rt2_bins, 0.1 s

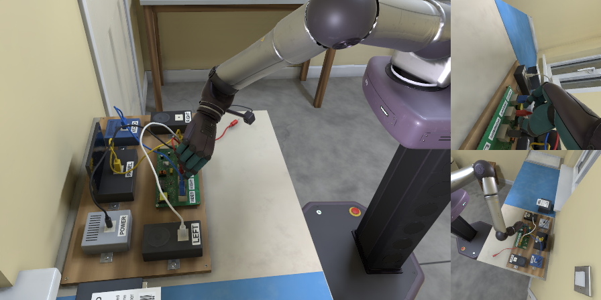R 602 125 71, 58 18 -79, -10 98 15, 10, tips 14 30 124, 15 65 125, 7 44 68, -10 40 60, -22 40 55. Base. Camera 545 690 656, -5 -74 -68, -100 4 3

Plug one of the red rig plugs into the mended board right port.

0 129 129 129 123 139 129 232 128 128 128 128 128 128 128 128 128 128 128 129 128 128 129 128 128 128
